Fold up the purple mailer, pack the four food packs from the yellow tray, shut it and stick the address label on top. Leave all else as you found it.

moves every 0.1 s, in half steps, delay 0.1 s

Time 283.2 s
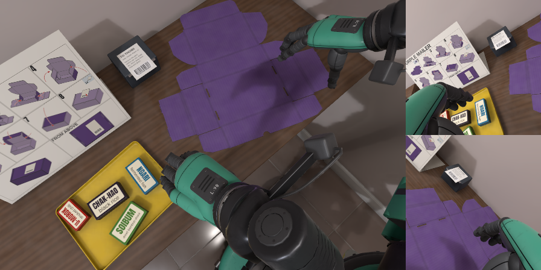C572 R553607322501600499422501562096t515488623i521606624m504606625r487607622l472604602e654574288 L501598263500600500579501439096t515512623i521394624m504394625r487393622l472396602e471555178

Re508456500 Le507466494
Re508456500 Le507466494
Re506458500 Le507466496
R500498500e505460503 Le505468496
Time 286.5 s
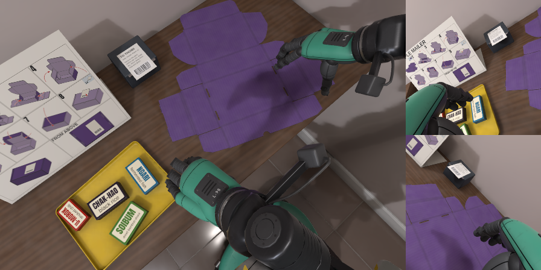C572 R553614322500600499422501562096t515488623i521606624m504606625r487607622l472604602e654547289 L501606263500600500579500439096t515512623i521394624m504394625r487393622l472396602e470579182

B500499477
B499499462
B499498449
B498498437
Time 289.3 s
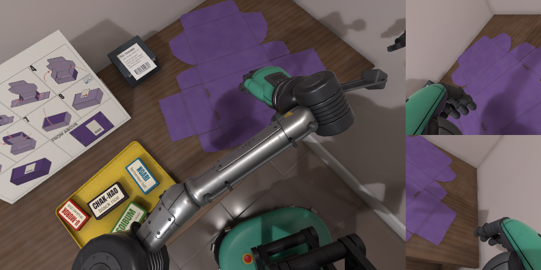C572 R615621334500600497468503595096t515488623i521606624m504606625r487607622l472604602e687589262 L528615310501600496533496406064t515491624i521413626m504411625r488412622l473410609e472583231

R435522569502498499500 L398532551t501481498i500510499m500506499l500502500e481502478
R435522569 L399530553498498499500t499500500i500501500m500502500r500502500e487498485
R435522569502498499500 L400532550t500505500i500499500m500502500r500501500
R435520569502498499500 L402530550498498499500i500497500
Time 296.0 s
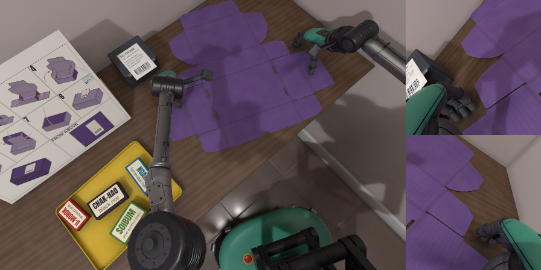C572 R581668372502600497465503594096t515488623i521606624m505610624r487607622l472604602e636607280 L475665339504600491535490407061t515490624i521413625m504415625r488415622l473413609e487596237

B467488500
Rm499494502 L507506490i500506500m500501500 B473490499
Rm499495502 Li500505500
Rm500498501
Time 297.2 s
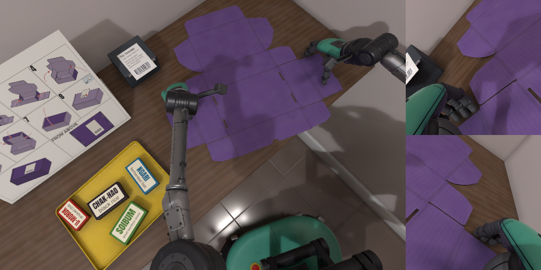C572 R589668363502600497465503594096t515488623i521606624m504606625r487607622l472604602e642607271 L482665330504600491534490407059t515490624i521417625m504416625r488415622l473413609e494596229

R496502493498488501500 L516502449498488501500
R495502489498484501500 L521504431498484501500
R494502485496482499500m500499500 L523504429498482499500i500501500m500501500
R496502487498482499500 L526504432498482499500i500502500
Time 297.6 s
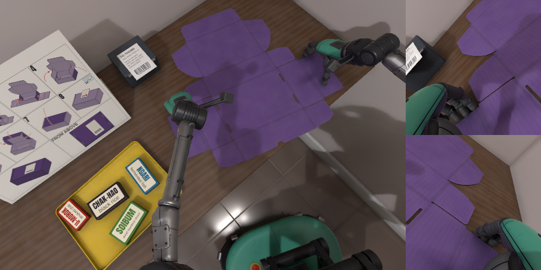C572 R588668362502600497457504590096t515488623i521606624m504608625r487607622l472604602e644607271 L486665319504600492543491410062t515490624i521413625m504415625r488415622l473413609e483598218

R497502490498484501500 L529504435498484499500i500503500m500502500
R500502492498484501500m500498501 L531504437498486499500i500503500
R499502490498484501500 L531502437498484499500i500503500m500502500e475498464
R497502488500484500500 L531502437496484499500i500503500
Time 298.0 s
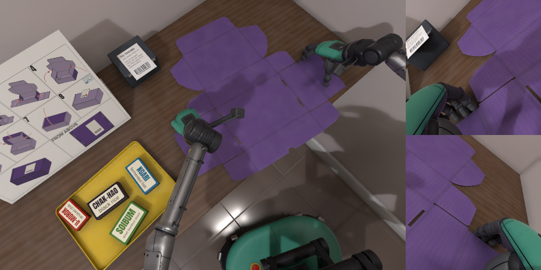C572 R588668360502600496447504585096t515488623i521606624m503608625r487607622l472604602e645608271 L492665307505600493553491416060t515490624i521415625m504416625r488415622l473413609e477599209

R497504488500484500500m501497501 L532502438498484499500
R497502488499484498500 L534502440498484499500i500502500
R495502485498486499500 L532502440498486499500
R495502474498490499500 L520502446498490499500
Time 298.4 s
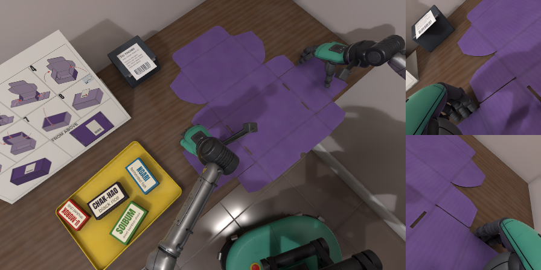C572 R587668358503600497439504579096t515488623i521606624m504607625r487607622l472604602e646608270 L498665296506600493561491421059t515490624i521416625m504416625r488415622l473413609e474599204

R494502466 L503502453
R493502462m501497500 L494502460m500500501
R493502460 L493502460
R493502460m501497500 L491502461498500499500m500499500
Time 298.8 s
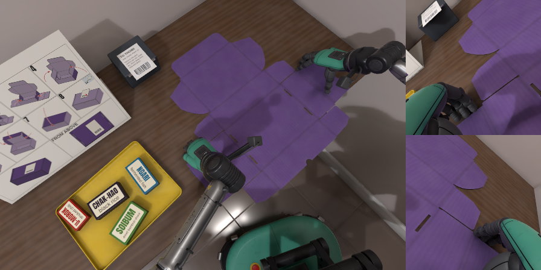C572 R585668351503600497437504577096t515488623i521606624m504606625r487607622l472604602e652611268 L498665286506600493563491423059t515490624i521417625m504416626r488415622l473413609e471599197

R493502460 L491502461
R493502460 L493502460
R493502462 L493502462i500501501
R497502476m501499501 L495502474e491486482
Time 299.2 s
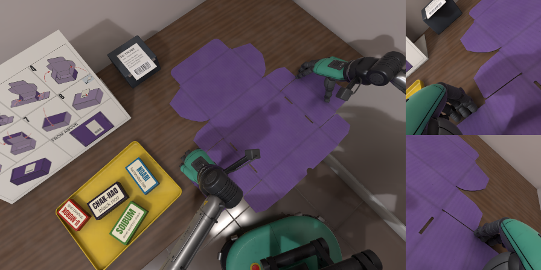C572 R584668343503600497437504577096t515488623i521606624m504605625r487607622l472604602e657613265 L497665279506600493563490423059t515490624i521417625m504416625r488415622l473413609e468597190

R499502490
Rm500499501 Li499501500
hold
hold
Li500501499
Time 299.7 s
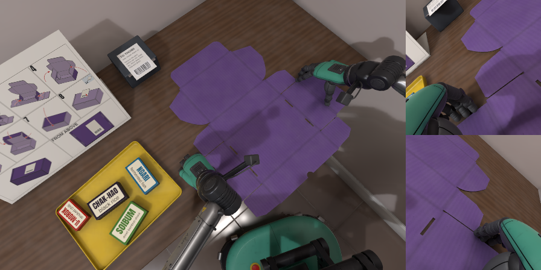C572 R584668342502600497437504577096t515488623i521606624m505606626r487607622l472604602e657614264 L497665278506600492563490423060t515490624i521416626m504416625r488415622l473413609e468596189

Re486522489
Rm500499500e473538479
Re465542473
R500504500e461536474 Lm500501500
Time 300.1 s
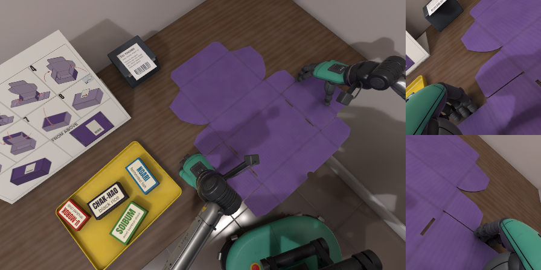C572 R584668342502600497437504577096t515488623i521606624m504606625r487607622l472604602e653619261 L496665278506599492563490423059t515490624i521417625m504416625r488415622l473413609e468596189

Re457534473 Li500500501
Re455534474
R502504499m499500500e462526478
Re478514488
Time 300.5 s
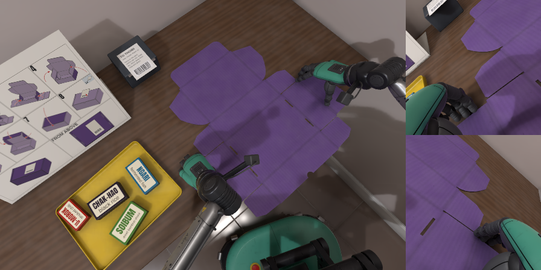C572 R584668342502600497437504577096t515488623i521606624m504606625r487607622l472604602e646625256 L497665277506600492563490423059t515490624i521417626m504417625r488415622l473413609e468596189

Ri501499500
Rm500500501 Li500499499
hold
R500504500
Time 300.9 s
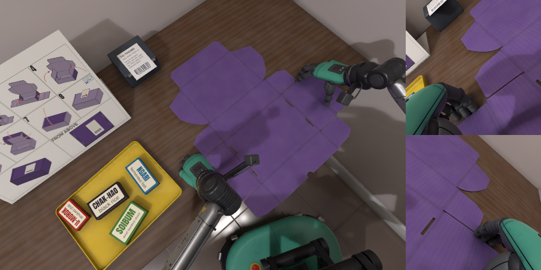C572 R584668342502600497437504577096t515488623i522606624m504606626r487607622l472604602e645626255 L497665277506599492563490423059t515490624i521416625m504417625r488415622l473413609e468596189

R502504499 L500502500
R505504496 L502502499500502500500m500499500 B501498503
R510504491498502499500i499499500 B503496507
R514506485498504499500m500499500 L504502501498504501500 B505493511
R518506482498506499500m501499500 L506502500498506499500i500500501m499500501 B507491514
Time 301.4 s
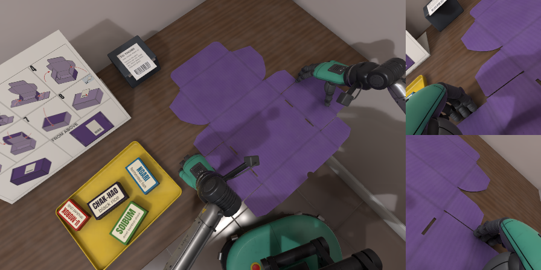C572 R584668341502600497436504577096t515488623i521605624m503607625r487607622l472604602e646627256 L496666277506600492563490423060t515490624i521416625m504416625r488415622l473413609e468596189

R521504479498506499500 L506502500499508498500 B508489516
R523504479498508499500 L506502500500508500500 B508488517
R521504479m501498500 L506502500500506500500 B508488517
R521504479498506499500m501498500 L506502500498506501500 B508489516
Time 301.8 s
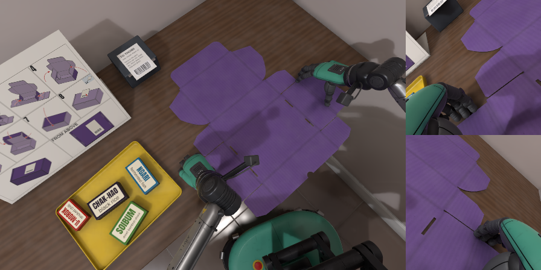C572 R584668341502600497437504577096t515488623i521605624m504607625r487607622l472604602e650629259 L496665277506600493563490423059t515490624i521416626m504416626r488415622l473413609e471596187

R518504484498506499500i500498501 L506502500498506499500m500499500 B507491514
R511504488i500496502 L504502501499504498500 B504494510
Ri500495502 B502497505
Ri500495501 Lm501499500
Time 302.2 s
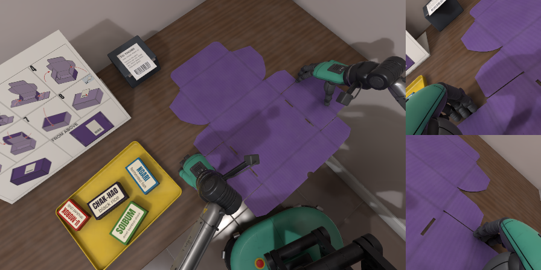C572 R584668342502600497436504577096t515488623i521603625m504606625r487607622l472604602e652631261 L497665277507599492563490423060t515490624i521416626m504416625r488415622l473413609e473596186

Rm500499501
hold
Ri500495501
Ri500494501 Li500500499
Ri500493502
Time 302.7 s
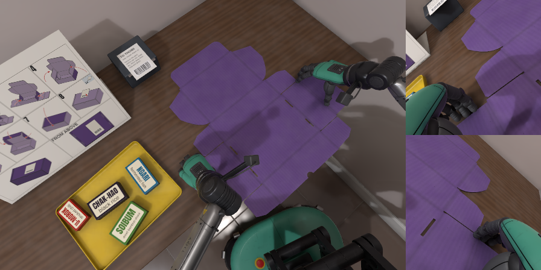C572 R583667342502600497436504577096t515488623i521602625m504606626r487607622l472604602e652631261 L496665277507599492563490423060t515490624i521416626m504416625r488415622l473413609e473596186

Ri500492502
Ri500492502 L500502500
Ri501494502m500501500 Li500500501
Ri501494501 Lm499500500
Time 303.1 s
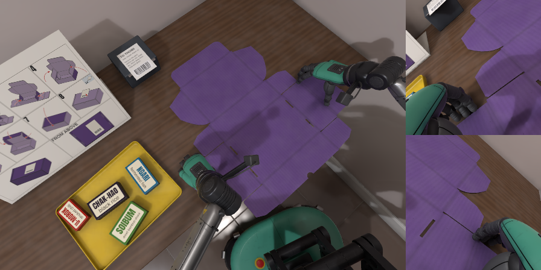C572 R583667342502600497436504577096t515488623i520598626m504605626r487607622l472604602e652631261 L496665277507599492563490423060t515490624i521416625m504416625r488415622l473413609e473596186

R500492494501498502500t500504501i500497501m500497500r500496500l500497502 L504492505500502500500
R501466477506496505500t500509502i500502500m500491500r500491500l500493504 L511466516500512500500
R507446452509492510500t500511501i500504499m500489500r500488500l500491504 L525446528502522499500
R517458422515490514500t500513501i500504499m500489500r500488500l501491504 L541458534504532501500
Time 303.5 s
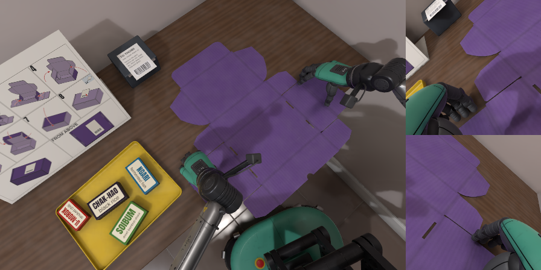C572 R584662337498600501434498575087t515496625i521599626m504598626r488598622l472597606e657632258 L498660280506600492557490419060t515490624i521416626m503416625r488415622l473413609e473594188

R522484398517486516500t500510499i500503499m500489499r500489500l501492503 L554482534504538501500
R525498388518484518500t500504500i500496500m500499499r500499500l500499501 L558498533504540501500
R525500388518484520500t500499500i500497500m500499500r500499500l500498501 L556500534504540499500
R525500388518484520500t500502500i500496500m500496501r500497500l500497501 L556500536504540499500
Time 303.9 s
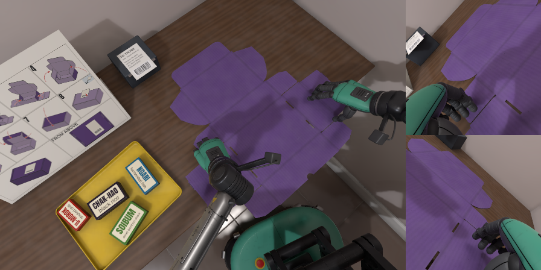C572 R588660317485598513429481567075t515504625i521598626m504591625r488591622l472592608e673634239 L509658287503600493534492406060t515490624i521416626m503416625r488415622l473413609e474596193

R524504389518486520500i500493500r500496500 L558498535504540501500e510502533
R521512396519486522500i500489500m500497500 L558498533506540500500
R516526412522488525500t500506500i500499500m500498499 L558500533506540498500
R507544440523492529500t501523498i500493501m500494499 L556502534504540499500
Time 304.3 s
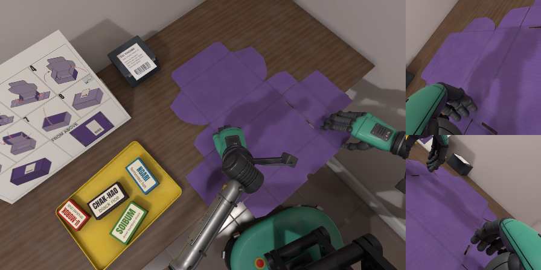C572 R592662297469592524427461557064t515508624i521589626m504586625r488587622l473588609e688627217 L521658294502600495506495400060t515490624i521416626m503416625r488415622l473413609e477597200

R497556470523498529500t500499500i500498500m499500500 L556500534504540501500
R481552506521500527500i500499499m500502500 L556500534504540501500
R472536525517500522500i500501499 L556500536506540500500
R478516525510500514500t500496500i500499500m500501500 L556502536504540499500
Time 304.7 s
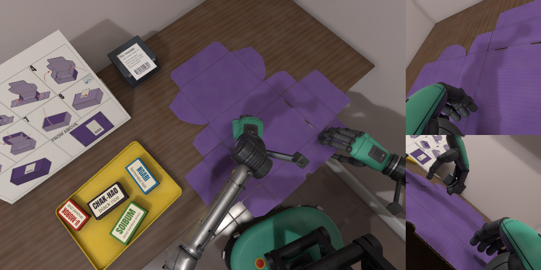C572 R588670296453581536436441548063t515509625i521588625m504586625r488587622l473588609e691625217 L532658301500600498478498403060t515490624i521416626m503416625r488415622l473413609e481598208

Rt500499500i500498500 L553510532504538499500e523500543
L543532525504530499500e525508534
L529554514504520501500e523518522
L514552506502510499500
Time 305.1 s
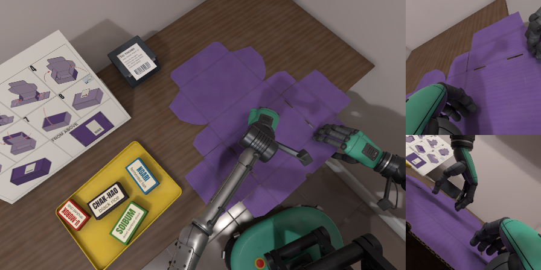C572 R587671297451579537437439548063t515508625i521586626m504586625r488587622l473588609e690626219 L540663306500600499458499409060t515490624i521416626m503416625r488415622l473413609e485598214

L504536501
L499522496m501500500
hold
Li501497499
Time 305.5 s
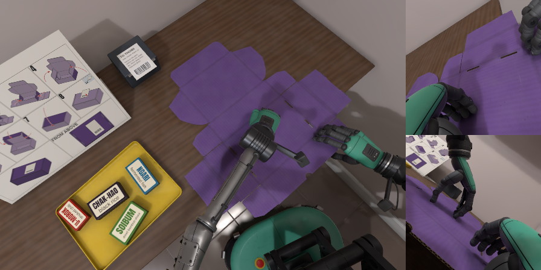C572 R587671296451579537437439547063t515508625i521586626m504586625r488587622l473588609e690626219 L542666307501600501456501410059t515491624i521418626m504416625r488415622l473413609e487600216

Li501497500
Lt500498501m500500501
Li500498500
L496522495m500499501
R497500503 Lt501497500i500499500
Lt501499500i500501500
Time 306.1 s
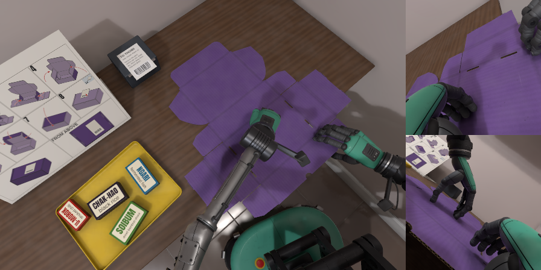C572 R587671297451579537437439548063t515508625i521586626m504586625r488587622l473588609e690626219 L542666307500600500456500410061t515492625i521415625m504417625r488415622l473413609e487600216

R497502503 Lt501495500i500503500m500501500
Lt501490500i500506500m500502500
Lt501488499i500507500
R499498502 Lt501491500i500504500
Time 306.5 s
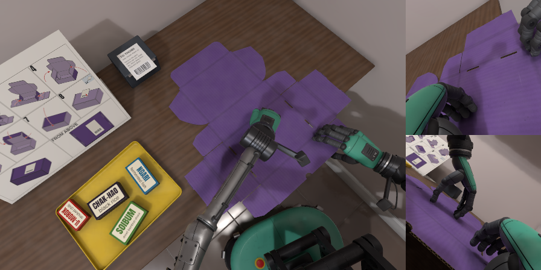C572 R587671297451579537437439548063t515508625i521586626m504586625r488587622l473588609e690626219 L542666307500600500456500410060t515492624i521417625m504417625r488415622l473413609e487600216

R499482502 L496524495t501493500i500503500m500501500
R499458502 L496528495t500494500i500501500
R493444506496500495500 L496530495t500496500
R486440517493502492500 L496530495
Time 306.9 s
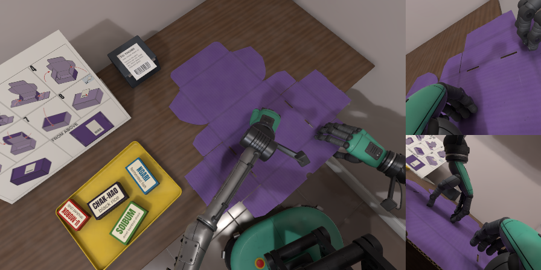C572 R587665297452580537436440548065t515506624i521586626m504586625r488587622l473588609e689626217 L542666307500600500456500410059t515492624i521418625m504417625r488415622l473413609e487601216

R475442528488502487500 Lt501497500i500499500m500499500
R469446536485500484500t500504500
R463456544484500480500t499507500 Lm500499501
R458470550483500478500t500508500
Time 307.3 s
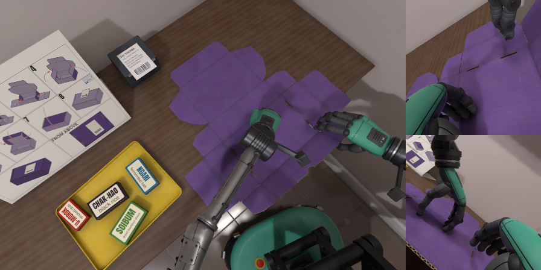C572 R582655302461587529431451553069t515502624i521586626m504586625r488587622l473588609e680633221 L542666307500600500456501410059t514492624i521418625m504417624r488415622l473413609e487601216

R453482553482500476500t500509500 Lt501497501
R452492556480500475500t500511500
R452504558481500477500t499512500
R454514555483500478500t499512501 Lt501498500
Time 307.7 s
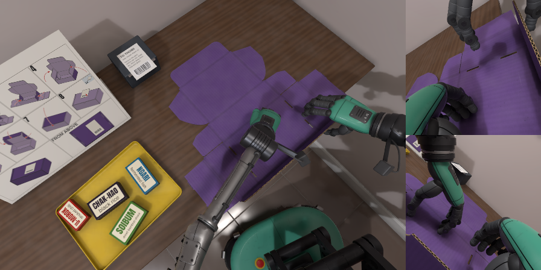C572 R574653312477596518424471558067t515503624i521586626m504586625r488587622l473588609e665637238 L542666308500600500456500410059t514492624i521418625m504418625r488415622l473413609e487601216

R459524552486500479500t499512501
R462528547487500483500t499512500
R477514530493500492500t499513500
R497488505502500501500e495502497
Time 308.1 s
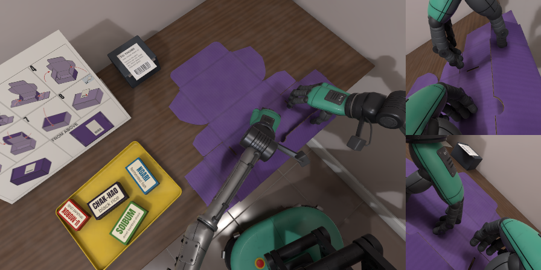C572 R568657319488599509422485560066t515505624i521586626m504586625r488587622l473588609e655636250 L542666308500600501456501410059t515492624i521418625m504418625r488415622l473413609e487601216

R509470487509498510500
R511464482510498514500
R504462478510492514500
R493460477508484514500t500503499
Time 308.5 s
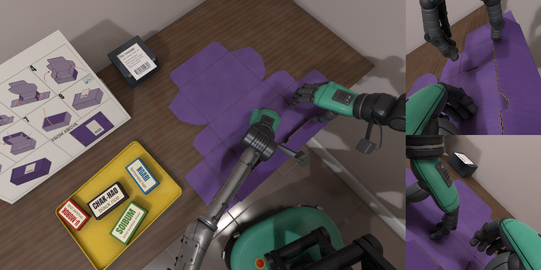C572 R569649316480597515422475557057t514514625i521586626m504586625r488587622l473588609e659637246 L542666308500600501456501410059t515492624i521418625m504418625r488415622l473413609e487601216

R491472482507484510500t501501500
Rt501495500
R498500499501498502500t500493500
Rt500493500
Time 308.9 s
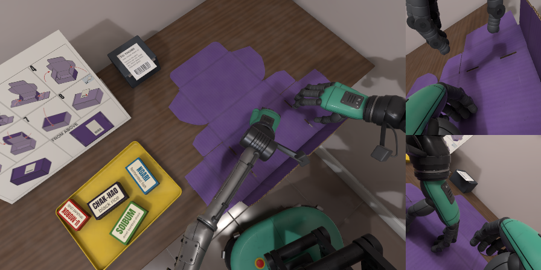C572 R568645313474595517420469551059t515512624i521586626m504586625r488587622l473588609e662637245 L542666308500600501456501410059t515492624i521418625m504418625r488415622l473413609e487601216

hold
hold
R499504504
hold
R499504504
